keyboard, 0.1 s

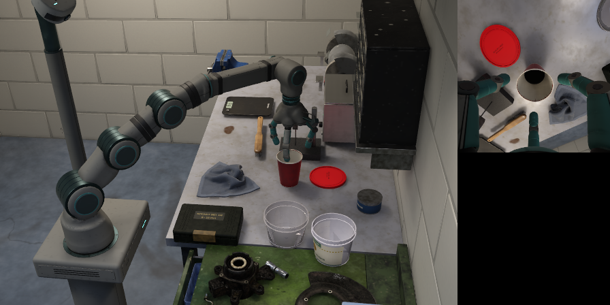R 163 1082 1699, 0 100 0, -97 0 -24, 109, tips 0 -64 178, 56 32 179, -56 32 179. Camera 1236, -3 54 84, 100 5 0

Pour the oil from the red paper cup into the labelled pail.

> a2 f7 x3 thumb 0 -1 0
